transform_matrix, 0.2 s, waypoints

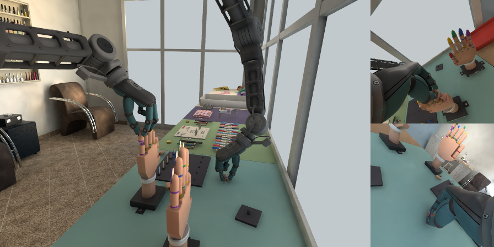R -70 -305 16, 1 0 -100, 53 85 1, 4, tips 15 33 125, 15 60 127, 6 43 74, -10 40 66. L -7 2 240, 5 -7 -100, 73 69 -1, 2, tips 15 -38 124, 24 -55 126, 7 -54 125, -10 -43 55. Camera -503 283 425, 72 -63 -28, -66 -75 2
right matrix: -0.848 0.530 0.007 -0.070 0.530 0.848 0.002 -0.305 -0.005 0.006 -1.000 0.016; gripper: 0.004; thumb: 0.015 0.033 0.125; index: 0.015 0.060 0.127; middle: 0.006 0.043 0.074; ring: -0.010 0.040 0.066
left matrix: -0.685 0.727 0.048 -0.007 0.724 0.687 -0.066 0.002 -0.081 -0.010 -0.997 0.240; gripper: 0.002; thumb: 0.015 -0.038 0.124; index: 0.024 -0.055 0.126; middle: 0.007 -0.054 0.125; ring: -0.010 -0.043 0.055

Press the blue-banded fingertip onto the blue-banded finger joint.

right matrix: -0.848 0.530 0.000 -0.071 0.530 0.848 -0.003 -0.306 -0.002 -0.003 -1.000 0.014; gripper: 0.000; thumb: 0.016 0.040 0.122; index: 0.017 0.050 0.123; middle: 0.006 0.043 0.072; ring: -0.010 0.040 0.064
left matrix: -0.685 0.727 0.049 -0.008 0.724 0.686 -0.066 0.002 -0.082 -0.010 -0.997 0.236; gripper: 0.000; thumb: 0.018 -0.048 0.121; index: 0.022 -0.047 0.122; middle: 0.006 -0.050 0.123
